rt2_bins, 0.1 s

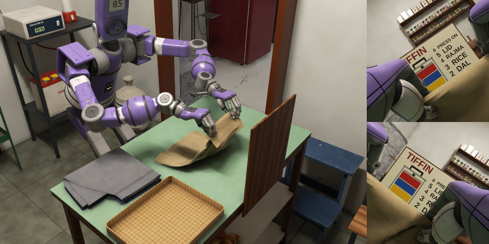R 750 -55 980, 63 11 -77, 75 14 64, 6, tips 16 29 125, 21 51 126, 2 50 127, -13 48 122. L 751 91 981, 63 -11 -77, -75 14 -64, 3, tips 14 -33 125, 21 -51 126, 2 -51 128, -12 -47 122. Base. Camera 1419 -995 1766, -55 63 -54, 76 65 -2

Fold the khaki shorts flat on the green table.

0 128 128 128 128 128 128 255 128 128 128 128 128 128 128 128 128 128 128 128 128 128 128 128 128 128 255 128 128 128 128 128 128 128 128 128 128 128 128 127 128 128
